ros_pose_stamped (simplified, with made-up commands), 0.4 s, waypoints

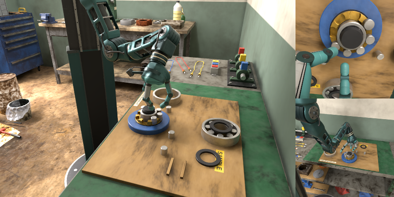R 448 180 108, 0 0 -100, -56 83 0, 90, tips 0 -24 153, 97 56 135, -21 12 152. Base. Camera 1130 -70 502, -85 27 -46, 31 95 -1
pose: {position: {x: 0.4482, y: 0.1795, z: 0.1080}, orientation: {x: -0.290, y: 0.957, z: -0.001, w: 0.002}}
gripper: {position: 0.0899}
thumb: {thumb_x: 0.0000, thumb_y: -0.0235, thumb_z: 0.1527}
index: {index_x: 0.0973, index_y: 0.0562, index_z: 0.1355}
middle: {middle_x: -0.0206, middle_y: 0.0119, middle_z: 0.1525}
base: {forward: 0.0000, left: 0.0000, turn_left: 0.000}

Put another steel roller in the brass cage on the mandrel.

pose: {position: {x: 0.3981, y: 0.2420, z: 0.0983}, orientation: {x: -0.401, y: 0.916, z: 0.000, w: 0.001}}
gripper: {position: 0.0903}
thumb: {thumb_x: 0.0000, thumb_y: -0.0234, thumb_z: 0.1526}
index: {index_x: 0.0974, index_y: 0.0566, index_z: 0.1353}
middle: {middle_x: -0.0203, middle_y: 0.0123, middle_z: 0.1525}
base: {forward: -0.0003, left: 0.0000, turn_left: 0.000}
